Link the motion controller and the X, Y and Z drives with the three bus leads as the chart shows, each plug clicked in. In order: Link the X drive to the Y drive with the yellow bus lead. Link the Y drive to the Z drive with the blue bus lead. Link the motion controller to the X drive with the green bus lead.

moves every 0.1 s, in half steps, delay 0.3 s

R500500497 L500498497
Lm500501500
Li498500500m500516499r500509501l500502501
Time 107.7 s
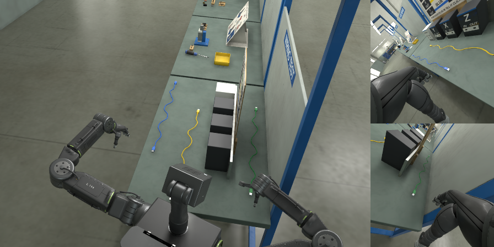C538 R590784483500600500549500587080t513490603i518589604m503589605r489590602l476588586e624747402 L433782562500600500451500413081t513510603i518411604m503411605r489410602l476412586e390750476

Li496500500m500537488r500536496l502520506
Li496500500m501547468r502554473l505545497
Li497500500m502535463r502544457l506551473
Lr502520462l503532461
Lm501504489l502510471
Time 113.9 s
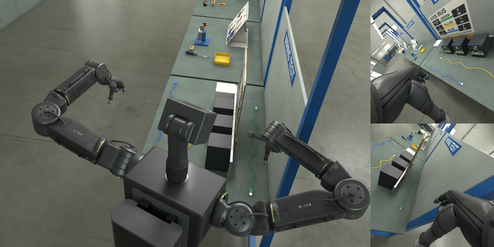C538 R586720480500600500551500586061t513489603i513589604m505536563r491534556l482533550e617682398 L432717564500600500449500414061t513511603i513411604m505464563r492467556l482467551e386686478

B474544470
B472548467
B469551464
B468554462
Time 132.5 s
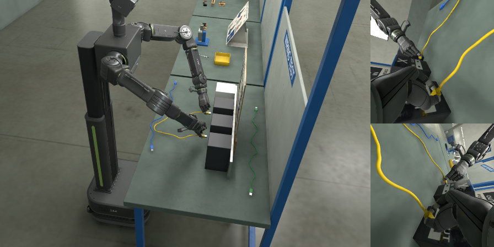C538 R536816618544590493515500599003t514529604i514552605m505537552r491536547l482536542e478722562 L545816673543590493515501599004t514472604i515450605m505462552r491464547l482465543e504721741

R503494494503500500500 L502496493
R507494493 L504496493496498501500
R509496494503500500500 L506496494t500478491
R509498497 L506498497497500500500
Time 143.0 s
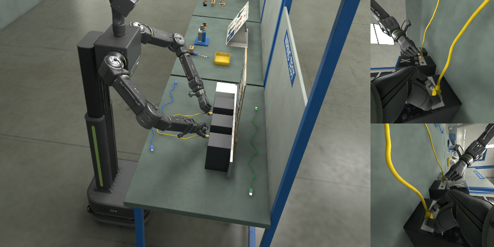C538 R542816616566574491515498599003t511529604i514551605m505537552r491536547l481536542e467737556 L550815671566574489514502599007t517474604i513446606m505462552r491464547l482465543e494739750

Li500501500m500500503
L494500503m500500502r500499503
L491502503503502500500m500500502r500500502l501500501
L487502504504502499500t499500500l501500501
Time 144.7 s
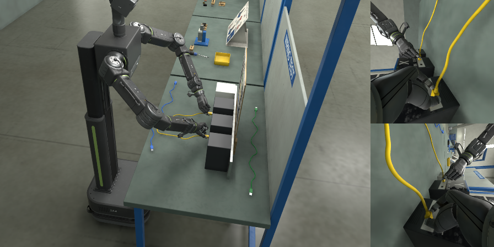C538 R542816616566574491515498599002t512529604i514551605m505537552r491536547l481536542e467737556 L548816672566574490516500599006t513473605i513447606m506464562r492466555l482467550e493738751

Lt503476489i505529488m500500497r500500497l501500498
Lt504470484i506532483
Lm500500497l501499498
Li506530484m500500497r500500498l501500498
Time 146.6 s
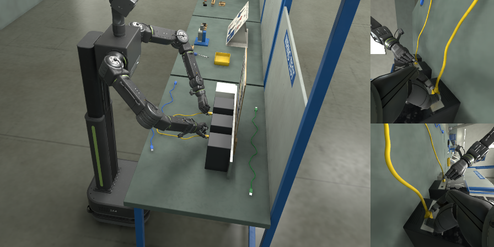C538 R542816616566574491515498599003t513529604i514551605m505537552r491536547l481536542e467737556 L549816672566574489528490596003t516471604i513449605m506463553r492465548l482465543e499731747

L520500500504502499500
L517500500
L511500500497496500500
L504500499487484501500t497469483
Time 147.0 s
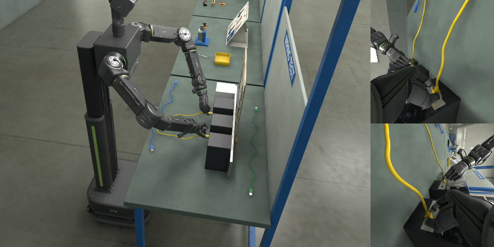C538 R542816616566574491515498599003t513529604i514551605m505537552r491536547l481536542e467738556 L550816671566575489535482592002t518470604i513449605m506463553r491464547l482465543e503725741

L497502500477474502500
L490502501472468502500
L489500503474470502500
L491498503482480501500
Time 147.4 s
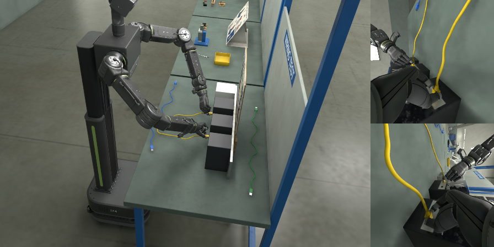C538 R542816616566574492515498599003t513529604i514551605m505537552r491536547l481536542e467738556 L550816671565575490531486594002t518470604i513449605m506463553r491464547l482465543e503726742

L493498501492490500500
hold
hold
hold
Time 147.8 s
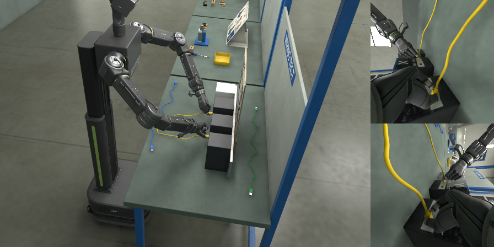C538 R542816616566575491515498599003t513529604i514551605m505537552r491536547l481536542e467737556 L549816672566575490516499599002t513471604i513449605m506463553r491464547l482465543e495737749

Rt503519492i503480491 L497498500t501479491i504523490
Rt500503499i500496499 Lt500496499i500504499
Rt500499500i500501500 L497496500t500501500i500499500
R497492500t500499500i501501500 L496492499t500501500i500499500
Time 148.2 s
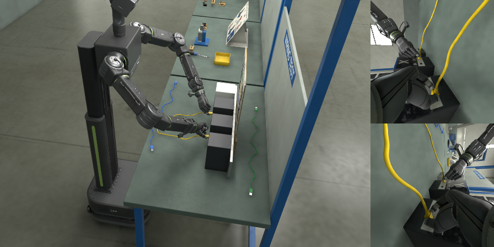C538 R542816616566574491515498599003t513529604i514551605m505537552r491536547l481536542e467737556 L549816672566575490515500599003t512471604i513449605m506463553r491464547l482465543e494738750

R491478503500504500500t500499500i500502500 L486470500500494500500t500501500i500499500
R482462504501508501500t500498500i500502500 L472450502499486501500t500502500i500498500
R467454507501514501500t500492500i500507500m500499503r500499502l500499502 L459446504499474504500t501508500i500493500m500500502r500501502l500500501
R455456508503520503500i500506500m500499505r500499503l500499503 L448456506497466506500m500502504r500502503l500501503
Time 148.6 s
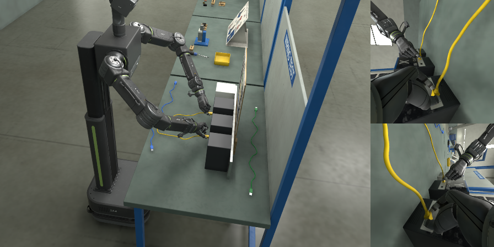C538 R541815616566574491515498599006t513526604i514553605m505537552r491536547l481536542e467737556 L549815672566574490515500599006t512473604i513446606m506463553r491464547l482465543e494738750

R446464510504526504500i499504500m500500506r500498506l500499503 L440470510496460507500m500501506r500502506l501502504
R439476509506530506500t500498500m500500505l501498504 L436480520494456506500m500501506r500500504l501501504
R428486509506532506500m500500505r500500503l500499503 L436488540494454506500m499499505r500500502l500500503
R419492503506534506500m500499503r500500502l500500501e466518482 L438494560494454506500r500500502l500500502
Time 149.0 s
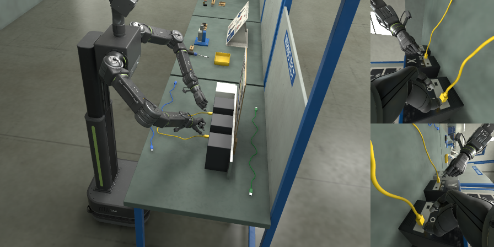C538 R536808617564575486524497597016t513519604i514559605m505536556r491535549l481535545e466732552 L542807673565576500500501600016t513480604i513440606m506464556r491465549l482466545e491736756

R424498499504534507500m500500502l500500501e468522487 L445502584494456506500
R432502496506534506500r500500502l501500501e473522492 L450508601496458507500m500500501r500500502l500500501
R436508492506534506500m500501501 L453512612496458507500i500501499l500500501
R435510488506534506500l501500501 L456512618497460506500
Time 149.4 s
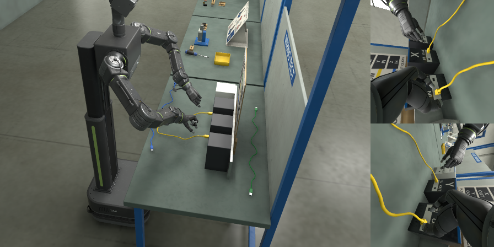C538 R523805618558578477542495590017t512518604i513560605m505536561r491534554l481534548e460734549 L531805681560579514473504596018t513481604i513439606m505463562r491466553l482467549e482741762

R430514485504534507500l500500501 L455512621496460504500
R425514483504534507500 L455512624497460506500r500501501
R425516483506536506500 L455512624497460506500
R425516483506536506500 L455512624496460507500
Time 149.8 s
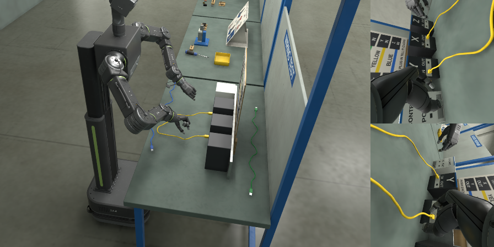C538 R512807616549581469560494580017t512518604i513560605m505537562r491534555l482533549e455738547 L523807700552582525450505586017t513481604i513440605m505464562r491466555l482467550e470739772

R428516483506534506500 L457512622496460507500
R432514485506534506500e476524504 L455512624497460506500
R438514485503534506500 L457512622497460506500
R442514486503534506500 L458512618497458506500
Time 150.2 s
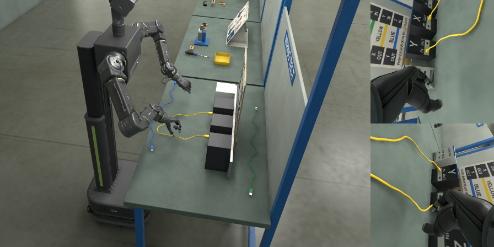C538 R499810613538584462576495565017t512518604i513560605m505537562r491534555l482533549e448744547 L515809722541584534430505572017t513481604i513440605m505463562r491467556l482467550e459730781

R441516488504534507500e455538508 L463512605496456507500
R437518486506532506500e409556510 L466512594496456507500
R430522482506530506500e374562513 L466516594497462506500
R427524479504528504500e364554517 L464518598499468504500
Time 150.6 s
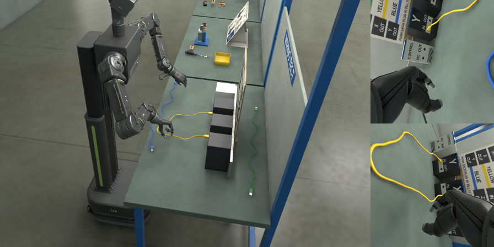C538 R488813610527587458588496548017t512518604i513560605m505537562r491534555l482533549e444748547 L508812744529587540415504552017t513481604i513440605m505463562r491467556l482467550e453721785

R430524479503526503500e377540522 L464522596499472504500
R437524481500524503500e395528524 L467524590499472504500
R447522485500522503500e413520525 L473526576499474504500
R455518488503520503500e430514523 L481522560499476504500
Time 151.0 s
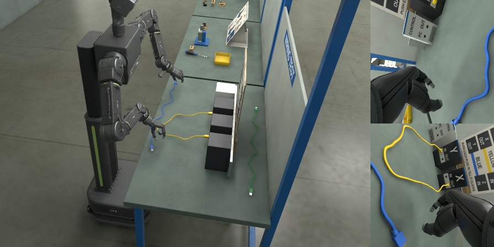C538 R476816608516589457595498531017t512518604i513560605m505537562r491534555l482533549e426757549 L501815761517589543405502532017t513481604i513440605m505463562r491467556l482467550e450715787

R472512491501514501500e456508515 L487514538
R486506494 L491506517499492501500
hold
L499498499
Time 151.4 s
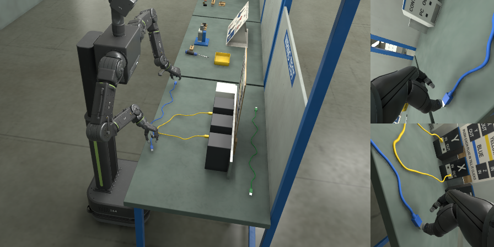C538 R466820605508590457598500518017t512518604i513560605m505537562r491534555l482533549e410761553 L497819774508590544401500517017t513481604i513440605m505463562r491467556l482467550e449713787

hold
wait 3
R500500500 L500498497
hold
hold
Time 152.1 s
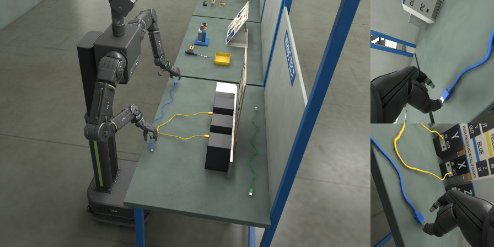C538 R466820605507590456599500516017t512518604i513560605m505537562r491534555l482533549e407762554 L496820775507590543401500515017t513481604i513440605m505463562r491467556l482467550e449713787

hold
R500520500e490508510 L499520499
R500538500503500500500e480514519 L499540499
R500546500e477516522 L496548499
R499538499e480512519 L496542499
R499524499
R499512499500500500500 L499512499
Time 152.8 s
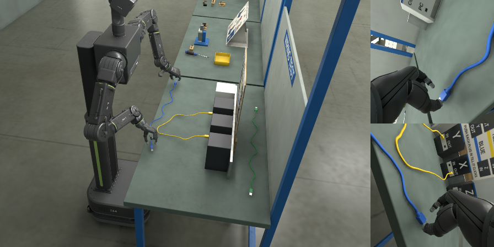C538 R466823605507590457599500516017t512518604i513560605m505537562r491534555l482533549e406763555 L497823775507590543401500515017t513481604i513440605m505463562r491467556l482467550e449716786

L499502499
R499500499
hold
hold
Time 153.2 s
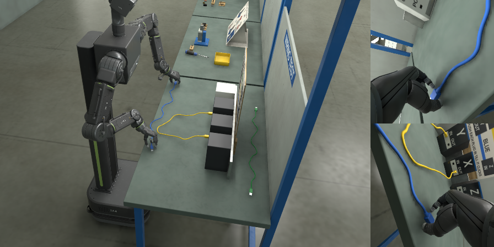C538 R466828605507590457599500516017t512518604i513560605m505537562r491534555l482533549e403765558 L496828775507590543401500515017t513481604i513440605m505463562r491467556l482467550e450721786

hold
Rt500505500i500495500l501499501 Lt500495500i500503500
hold
Ri500495500
Rt500504500i500495500 Lt500496500i500503500
Ri500495500 Lt500496500
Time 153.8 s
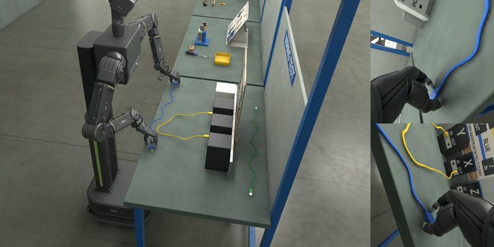C538 R466829605507590457599500516014t513521604i513558605m505537562r491534555l482533550e403765558 L496829775507590543401500515014t513479604i513441605m505463562r491467556l482467550e450721786

Rt500504500i501494500 Li500503500
Rt500504500i501494500 Lt500496500i500503500
Rt500503499i500496499 Lt500496500i500503500
Rt501510497i502490496m500500498r500500498l500500498 Lt500496500i500504500
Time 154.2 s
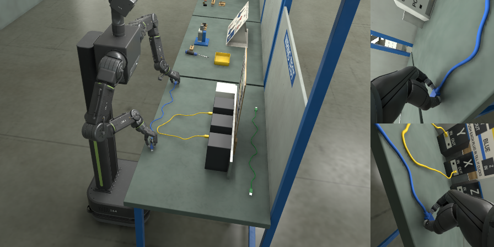C538 R466829605507590457599500516007t513525604i513552606m505537562r491534555l482532550e403765558 L496829775507590543401500515008t513474604i513444605m505463562r491467556l482467550e450721786

Rt502516494i503484493m500500497 Lt500497499i500503499
Rt502518494i503483493r500500497l501500498 Lt501491497i501509497m500500498r500499498l501500499
Rt502518494i503483493m500500497l501500498 Lt502484494i502515495m500500497r500500497l501500498
Rr500500498 Lt502483493i503516494
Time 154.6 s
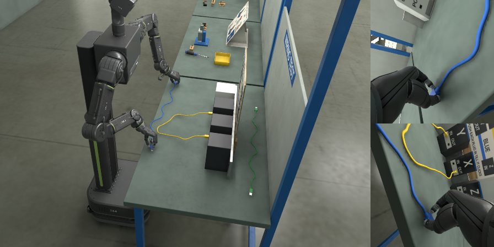C538 R466829605507590457599500516005t513526604i513550605m505537561r491534554l482532549e403765558 L496828775507590543401500515005t513472605i513446606m505463562r491467556l482467550e450721786

Ri502483493m500500497r500500498l500500498 Lm500500497r500500498l501500498
Rr500500498l500500498 Li502516494r500500498l501500498
Lt501484494m500500497r500500498
Rt505517494m500500498r500500498l500501498 Lr500500498l500500498
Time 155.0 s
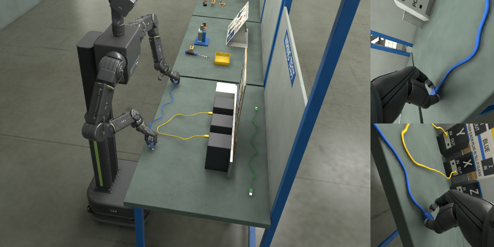C538 R466828605507590457599500516004t512527604i518549605m505537558r491534552l483533547e403765558 L496828775507590543401500515003t513470604i514447605m505463560r491467553l482467548e450721786

hold
Lt502484494m500500498r500500498l500500498
Rt505518494m500500498r500501498l500501499
R501492496500498500500 L502486493501504499500
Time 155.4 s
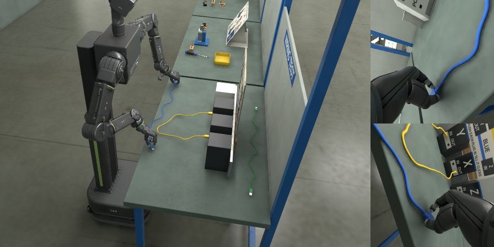C538 R466828605507590457599500516004t512527604i516549605m505537555r492534550l482533545e403765558 L496829775507590543401500515003t512470604i513447605m505463557r492467551l482467546e450721786

R506472497500492500500e489492494 L505462479501512499500m500500498r500499498l500499499
R516450493500486500500e483486488 L511438459500520500500
R527430491500480500500e486480483 L517422437500528500500
R538428485500476500500 L518424421500532500500i503516494m500499499r500499499l500499499
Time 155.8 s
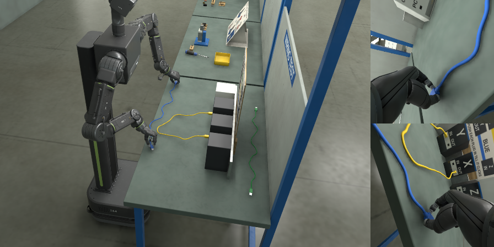C538 R466828605507590457599500517004t513527604i516549605m506537553r492535548l482534543e403764558 L496827774507590543401500517003t512471604i513447605m505463555r492467549l482467544e450721786

R547438485501472499500 L521442416500536500500
R548458484500470500500t505518494m500501499r500501499l500501499 L524464407500538500500
R548474484500466500500 L530482396500542500500
R548486484500464500500 L533492382499544499500
